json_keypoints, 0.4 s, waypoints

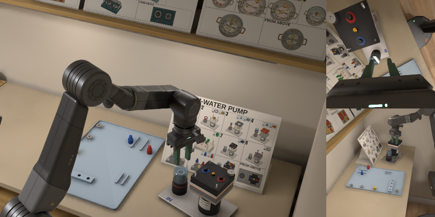R 477 -362 208, 0 -1 -100, -78 63 0, 38. Base. Camera -711 -540 1219, 81 17 -56, 23 -97 4
{"arm": {"points": [477.6, -361.2, 327.6, 499.8, -380.3, 207.6, 454.7, -343.6, 207.6]}, "base": [0.0, 0.0, 0.000]}

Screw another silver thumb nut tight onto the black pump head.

{"arm": {"points": [470.1, -216.8, 288.7, 498.2, -223.8, 168.7, 441.5, -210.3, 168.8]}, "base": [-0.1, 0.0, 0.000]}
